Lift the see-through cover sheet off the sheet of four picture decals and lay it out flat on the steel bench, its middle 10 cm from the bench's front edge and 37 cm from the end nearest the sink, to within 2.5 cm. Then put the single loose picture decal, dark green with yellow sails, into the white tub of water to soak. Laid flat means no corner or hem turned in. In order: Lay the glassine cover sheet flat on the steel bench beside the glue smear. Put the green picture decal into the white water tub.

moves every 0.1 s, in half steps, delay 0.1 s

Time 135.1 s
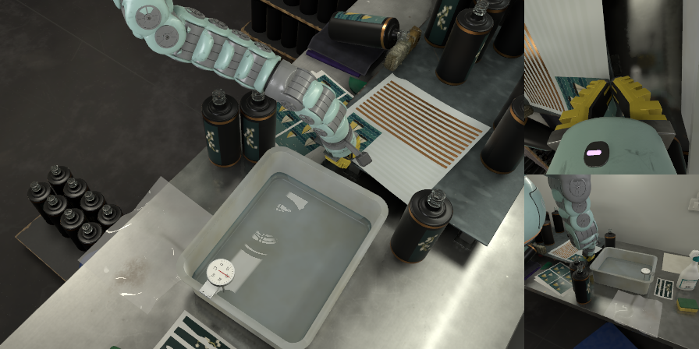C557 R550736419535592515436535431000e497670424

hold
R498500498500500500500
hold
hold
hold
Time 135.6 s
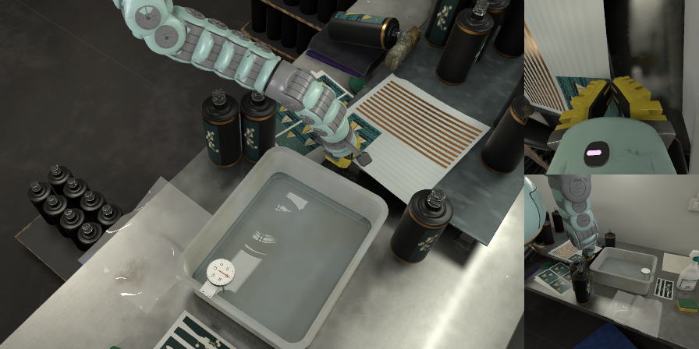C557 R550735419535592516437536431000e497670424

R498500500500500500500
hold
hold
hold
hold
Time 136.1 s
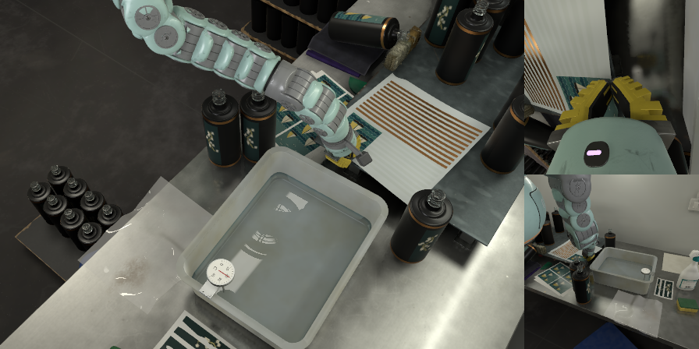C557 R550735419535592516437536431000e497670424

R498500500
hold
hold
hold
R498502500500500500540
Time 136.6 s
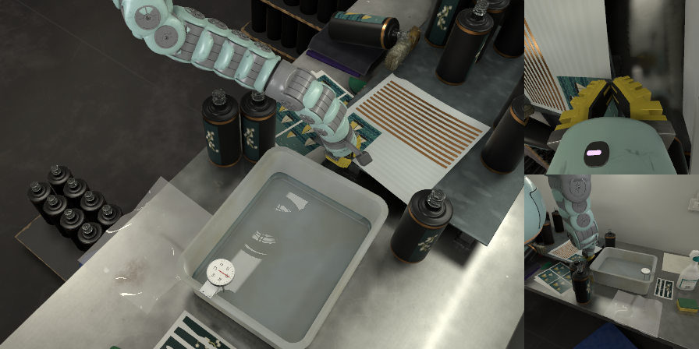C557 R551735419535592516437536431000e497670424

R498502500500500500540
R498500500500500500540
R498500500500500500540
R500500500500500500540
R502500500500500500536
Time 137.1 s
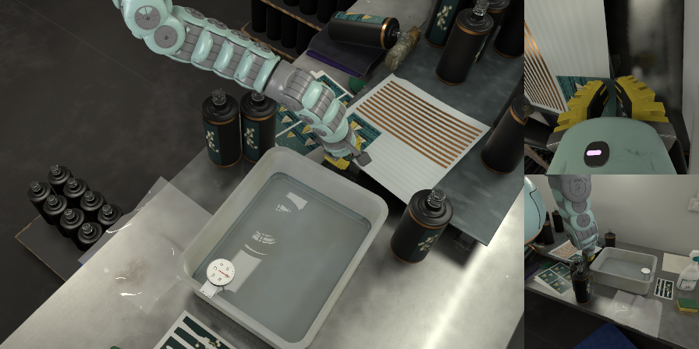C557 R550736419535592516437536431020e497670424

hold
hold
hold
hold
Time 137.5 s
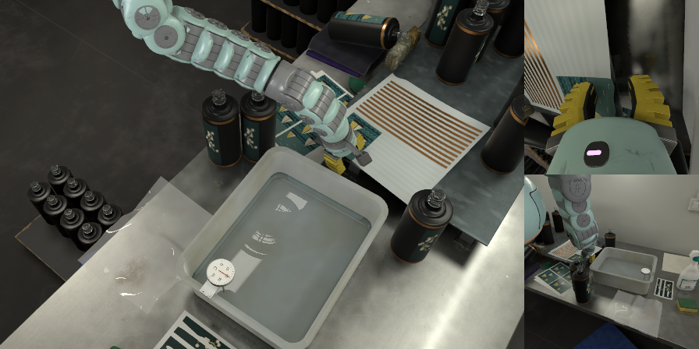C557 R550735419535592516437536431053e497670424

hold
hold
R498498498
R496492492498500502500
R494484488
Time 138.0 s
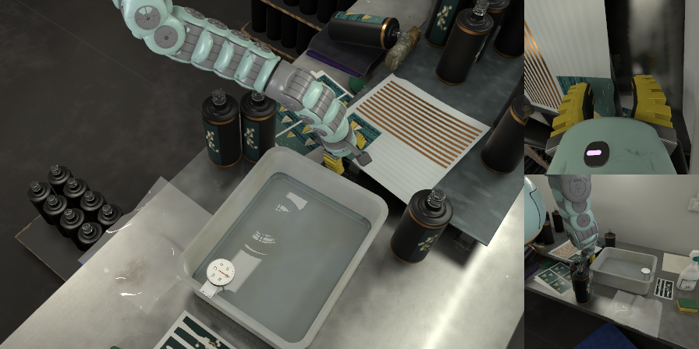C557 R550735419535592516437536431053e497669424

R498474492
R498474500
hold
R500496500
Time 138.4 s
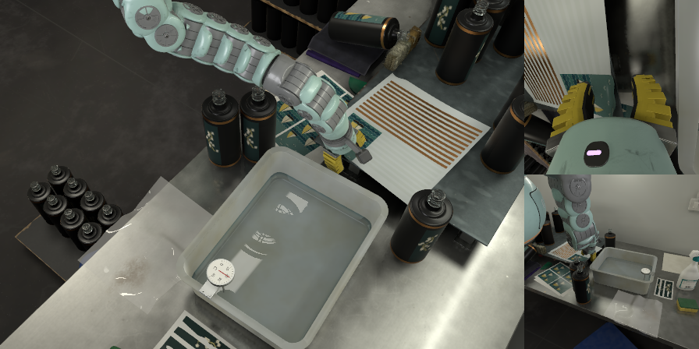C557 R550730417535593515436535431053e497667427

hold
hold
hold
hold
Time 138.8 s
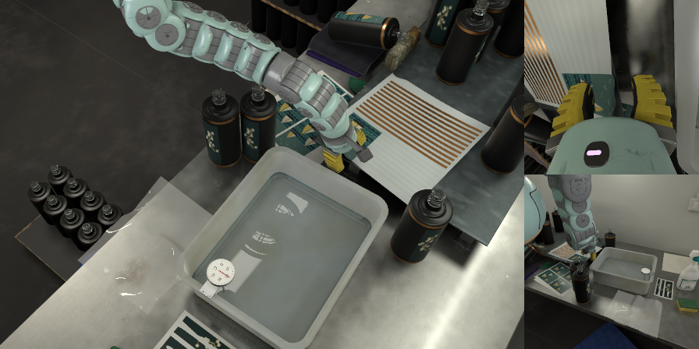C557 R550730418535593515436535431053e497667427

hold
hold
hold
hold
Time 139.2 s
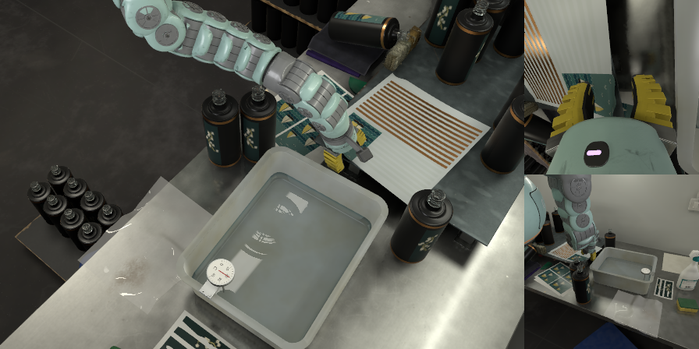C557 R550730418535593515436535431053e497667427

hold
R500498500
R500490500e500492502
R500474500e500474502
R500458498e500456500
R500448498e502446502
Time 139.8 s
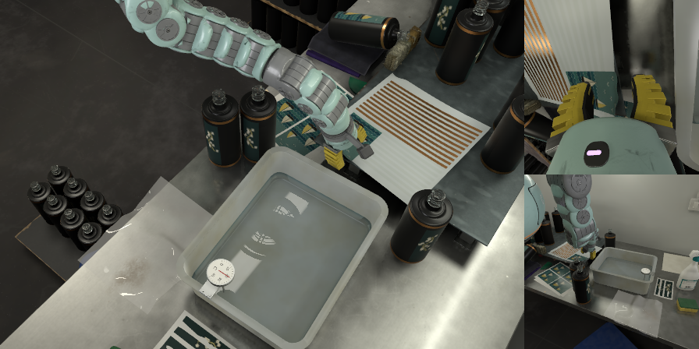C557 R549725417534593515436535431053e497663427

R500442500e502442506
R500440500e502444506
R500448498e502448502
R500458500e500454498
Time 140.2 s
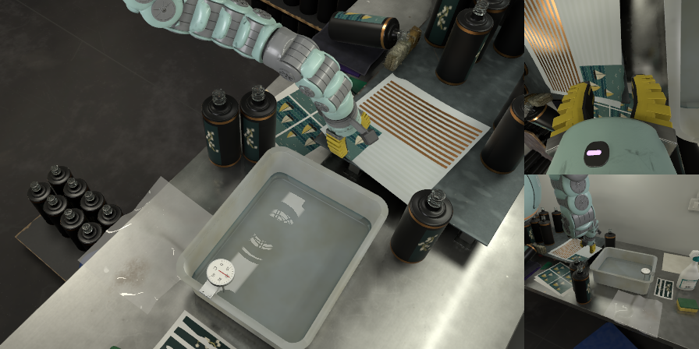C557 R549713417535593515436535431053e497651428

R500472500e500462494
R500486500e500480494
R500496498e500492500
R500500502500500500500e502500504
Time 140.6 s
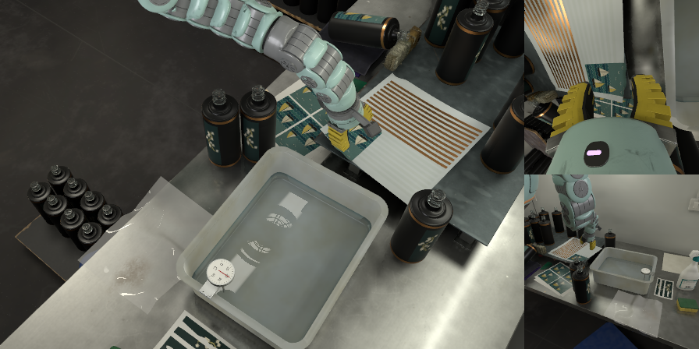C557 R549710418534593515436535431053e497647427

Re504494502
R500500500
R502498502
R500508498e500508500
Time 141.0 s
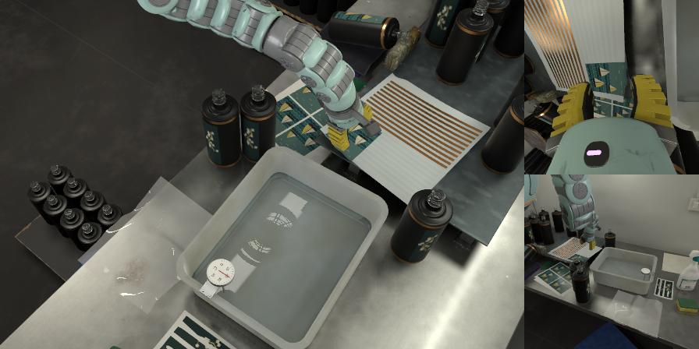C557 R550709417535593514436534431053e497647427

R498524500e500524502
R498540502e500536500
R500548500e500542494
R502548500e500544494
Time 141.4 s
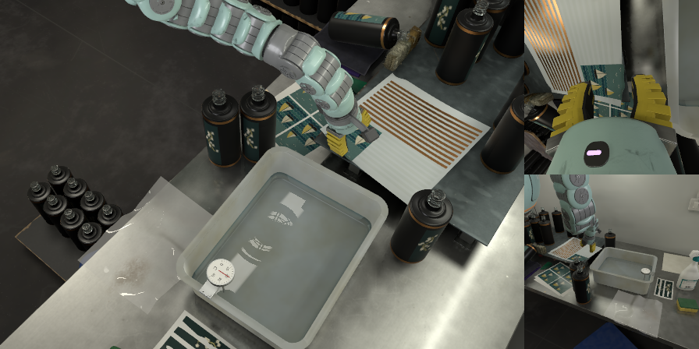C557 R549717418534593514436534431053e497653427

R502546500e500546498
R500544498e500546502
R498546498e500548502
R500540500e500544504
